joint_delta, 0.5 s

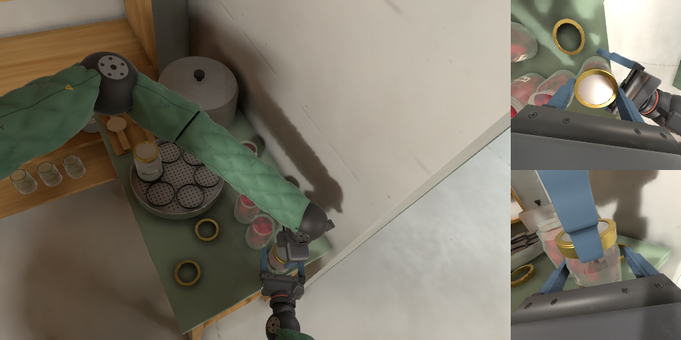R joints 71 50 -121 105 -63 -43 -42, 761 -184 880, 82 54 -16, 55 -83 0, 96. L joints 86 6 -111 83 88 -68 -148, 754 -187 937, 0 0 -100, -73 -69 0, 72. Torso joints 836. Base. Camera 374 -191 1811, 51 22 -83, 61 -78 16

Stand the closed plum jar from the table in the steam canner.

R500500500500495503504500 L532511523527524469575490 T503 B500500500
